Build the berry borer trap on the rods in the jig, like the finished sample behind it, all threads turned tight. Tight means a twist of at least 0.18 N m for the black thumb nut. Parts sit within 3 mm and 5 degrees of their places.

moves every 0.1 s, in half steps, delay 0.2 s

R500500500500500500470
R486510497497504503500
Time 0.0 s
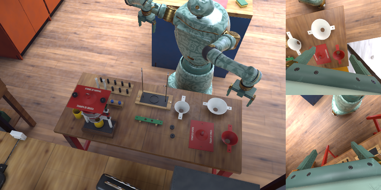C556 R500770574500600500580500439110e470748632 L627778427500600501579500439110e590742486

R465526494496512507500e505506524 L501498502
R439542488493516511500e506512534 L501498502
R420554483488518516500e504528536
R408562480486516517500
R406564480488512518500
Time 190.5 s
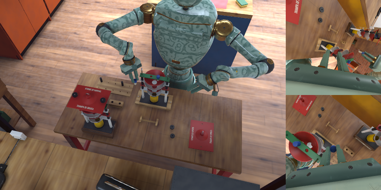C556 R486766455519595476422499438020e433733527 L560774441431573501427431501024e665748464

R579500558500484498500
R561502547502488499500
R538502532
R517500514500498500500
hold
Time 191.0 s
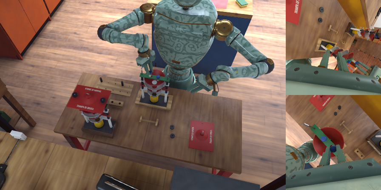C556 R506765469522595479431500428020e436733522 L560774441431573501427431501024e665748464

hold
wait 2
R498502500
R498506500
R500510500
R500510500
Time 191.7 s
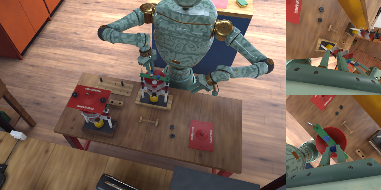C556 R507765470522595479431500427020e436733521 L560774441431573501427431501024e665748464

R500512500
R500514502
R500510502
hold
hold
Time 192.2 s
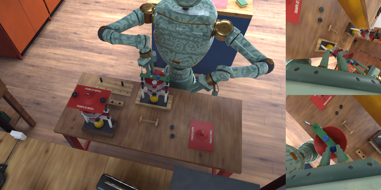C556 R507768469522595478431500427020e436734522 L560774441431573501427431501024e665748464

hold
R502512500
R502524500
R500524500
R500518502
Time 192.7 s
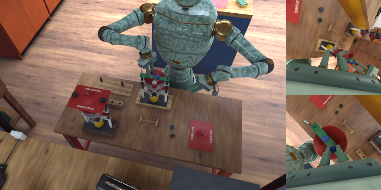C556 R507770469522595479431500427020e436736522 L560774441431573501427431501024e665748464

hold
R500502500
hold
hold
R500502500500500500517
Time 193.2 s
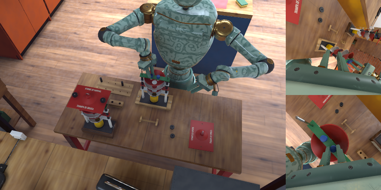C556 R507774469522595478431500427020e436738523 L560774441431573501427431501024e665748464

hold
hold
hold
R500494502
R494474507
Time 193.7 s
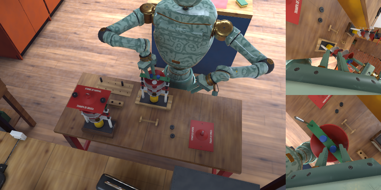C556 R507774469522595479431500427037e436738523 L560774441431573501427431501024e665748464

R491448512
R490422518
R488406524500498500500
R478404534500492500500
R459412542502484500500
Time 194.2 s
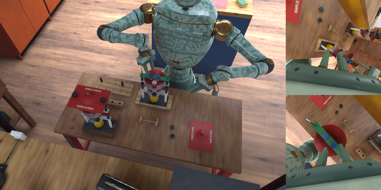C556 R505764472522595479431500427037e435732524 L560774441431573501427431501024e665748464

R434442546502476500500
R415474548502472500500
R405506545501468502500
R403530543501468502500
R404546539502470500500
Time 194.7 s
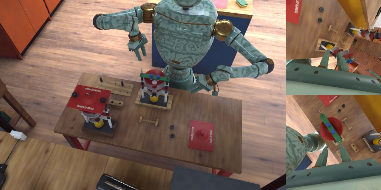C556 R491746482525595483444500417037e428723538 L560774441431573502427431501024e665748464

R409554536502470500500
R412562533501470502500
R415566529500472502500
R417568530500474502500
R419572528501476502500
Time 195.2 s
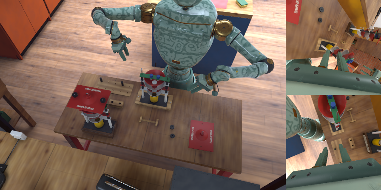C556 R466758492528595491470500405037e423728561 L560774441431573501427431501024e665748464

R422574527501476502500
R424576525500476502500
R428578524500476502500
R428580524500476502500
R428582524500478502500
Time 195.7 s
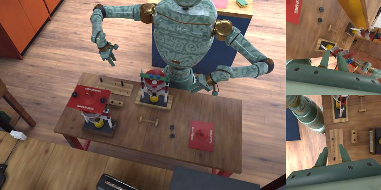C556 R445778499529596498492500400037e423732574 L560774441431573501427431501024e665748464

R433582523500478502500
R435584522500478502500
R435586522500480502500
R438588520499482504500
R444586520499482504500
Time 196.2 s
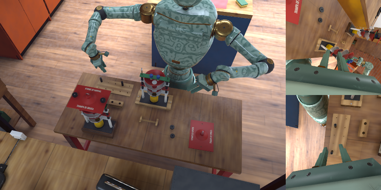C556 R426801505529596504514500401037e423736575 L560774441431573501427431501024e665748464

R455572516500484502500
R469554509500490502500
R483528504500494502500
hold
hold
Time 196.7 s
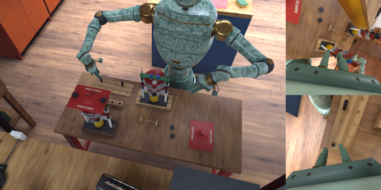C556 R412822510527596508528500404037e423742569 L560774441431573501427431501024e665748464

hold
hold
hold
R504518501
R510536502
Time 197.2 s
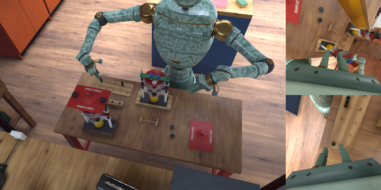C556 R412823510527596508529500404037e424742569 L560774441431573501427431501024e665748464

R512544503
R510540502
R507536504
R508530502
R506516501
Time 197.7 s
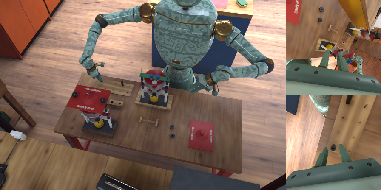C556 R414832510527596508529500404037e424746567 L560774441431573501427431501024e665748464

hold
hold
hold
R500500500500500500474
hold
hold
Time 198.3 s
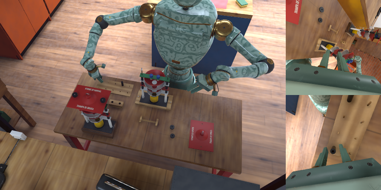C556 R415835510527596508529500404037e424747566 L560774441431573501427431501024e665748464

R500500500500500500495
R500496500
R502474500500500500495
R504448501
R512424495
R519408490
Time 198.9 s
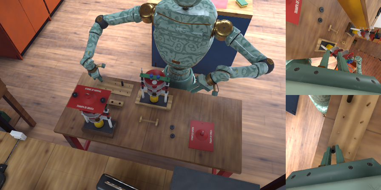C556 R415833510527596508529500404014e424746567 L560774441431573501427431501024e665748464

R533404483
R547408476
R556414472
R561418469
R563424468
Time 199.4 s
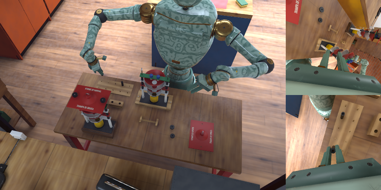C556 R421810507526596508529500404014e423739572 L560774441431573501427431501024e665748464

R566426466
R570428465e498480467
R572432464e499482463
R573434462
R575436462
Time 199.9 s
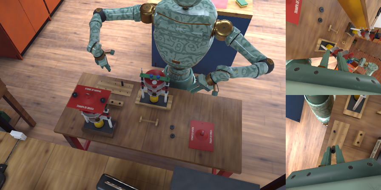C556 R438789498526596508529500404014e423734568 L560774441431573501427431501024e665748464

R575436460
R577440461
R580442459
R580444459
R580444459
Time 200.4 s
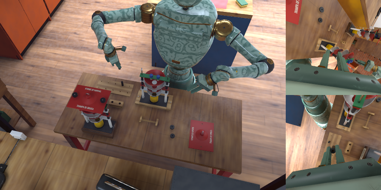C556 R459772488526596508529500404014e424731553 L560774441431573501427431501024e665748464

R580446459
R580448457
R580454459
R565464468
R549474477
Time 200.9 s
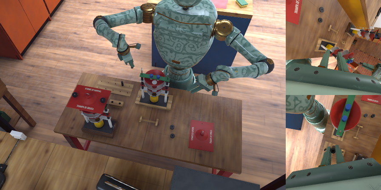C556 R480757477526596509529501404014e430725533 L560774441431573501427431501024e665748464

R526486488
hold
hold
hold
hold
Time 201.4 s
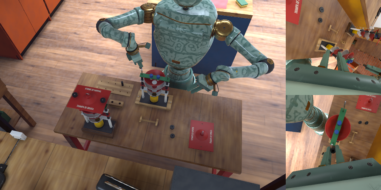C556 R492751471526596508529500404014e436722523 L560774441431573501427431501024e665748464

hold
R506506510
R512510517
R509512514
R503510505
R500512500
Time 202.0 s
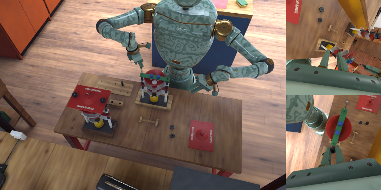C556 R493753473526596508529500404014e435723524 L560774441431573501427431501024e665748464

R500514500
R500510502
hold
hold
hold
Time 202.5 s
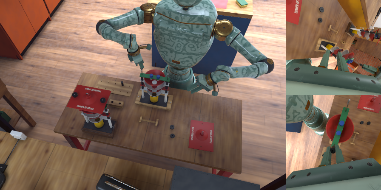C556 R493756473526596508529500404014e435725524 L560774441431573501427431501024e665748464

R502524500
R502548500
R500558502
R500554502
R500540500
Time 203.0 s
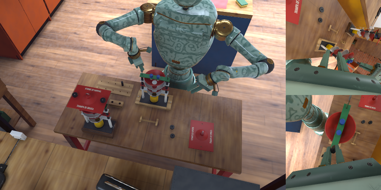C556 R493763473526596508529500404014e434728524 L560774441431573501427431501024e665748464

R500524500
R502512500
hold
hold
R501500502500500500522
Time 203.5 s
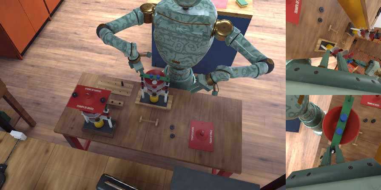C556 R493770473526596508529500404014e434733525 L560774441431573501427431501024e665748464

hold
hold
R500500500
R494490499
R487472495
R477464492500500498500
